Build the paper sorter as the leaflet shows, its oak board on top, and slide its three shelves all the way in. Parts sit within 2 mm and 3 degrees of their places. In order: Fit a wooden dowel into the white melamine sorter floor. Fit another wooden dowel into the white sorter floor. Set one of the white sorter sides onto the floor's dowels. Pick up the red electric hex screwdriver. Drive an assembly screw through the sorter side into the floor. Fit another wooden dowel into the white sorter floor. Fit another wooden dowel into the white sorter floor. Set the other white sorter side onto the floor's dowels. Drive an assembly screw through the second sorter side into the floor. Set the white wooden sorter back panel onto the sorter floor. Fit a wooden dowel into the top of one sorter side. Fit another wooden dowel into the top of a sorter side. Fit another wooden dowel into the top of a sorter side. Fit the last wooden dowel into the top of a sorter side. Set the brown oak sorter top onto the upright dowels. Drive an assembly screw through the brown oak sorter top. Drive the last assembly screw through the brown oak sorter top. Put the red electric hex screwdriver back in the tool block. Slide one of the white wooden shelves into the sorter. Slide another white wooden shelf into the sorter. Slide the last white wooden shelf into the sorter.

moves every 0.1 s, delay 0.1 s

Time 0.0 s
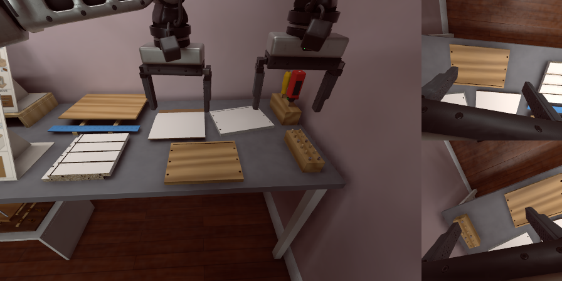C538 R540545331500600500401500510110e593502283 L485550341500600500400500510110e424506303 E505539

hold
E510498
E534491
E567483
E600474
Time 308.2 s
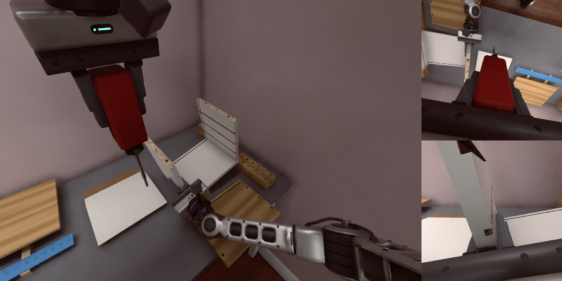C537 R470619353437501577576480562015e566591284 L470532307490599513422500437042e410491273 E490538

R500503499497500506500
R500505499500500503500
R501507499503500500500
R500508499
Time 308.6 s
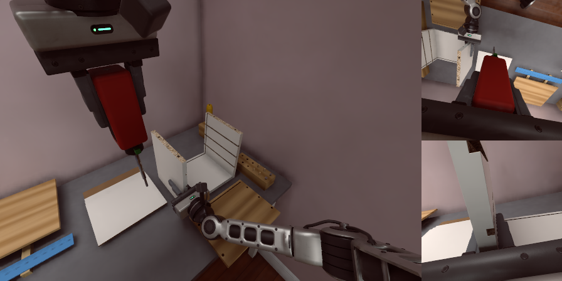C537 R470622353437501577577499563016e565592283 L470532307490599513422500437042e410491273 E490538

R501509499
R501507499503500500500
R501505499
hold
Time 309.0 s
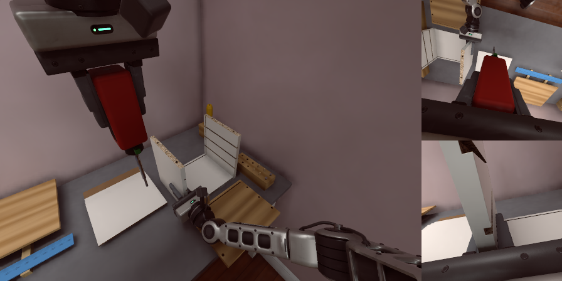C537 R470626353436501577577497564015e563592283 L470532307490599513423500437042e410491273 E490538

R501502499
hold
hold
hold
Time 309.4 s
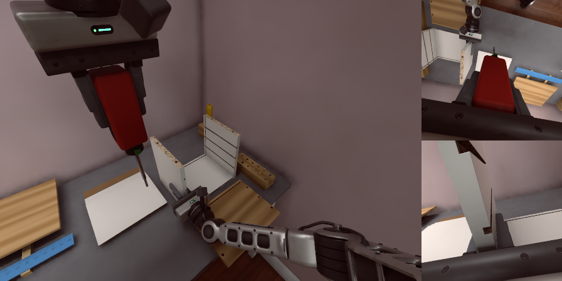C537 R470626354436501577577499564015e562593283 L470532307490599513422500437042e410491273 E490538

R500498500505500497500
hold
hold
hold
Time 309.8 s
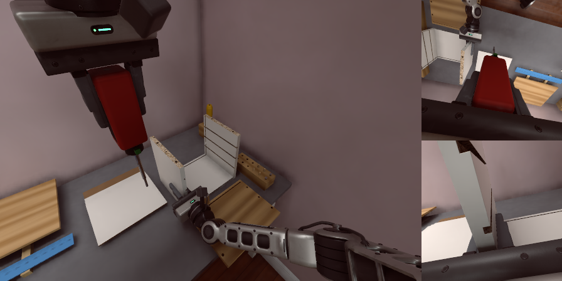C537 R470626353437500577577499563015e562593283 L470532307490599513423500437042e410491273 E490538

R500498500505500497500
hold
hold
hold
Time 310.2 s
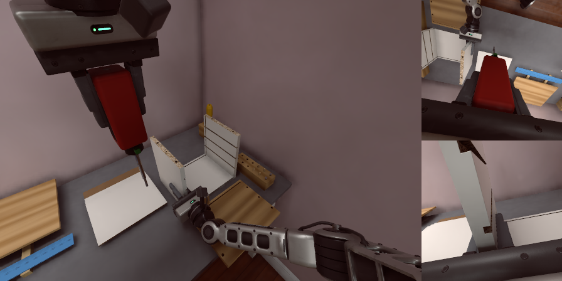C537 R470626354437500577577498563015e562593283 L470532307490599513423500437042e410491273 E490538

hold
hold
hold
hold
R500498499505500497530
